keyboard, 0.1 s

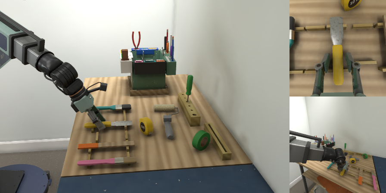R -167 533 951, 50 86 5, 11 0 -99, 42. Base. Camera 560, 0 41 91, 100 0 0

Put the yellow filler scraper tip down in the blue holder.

-
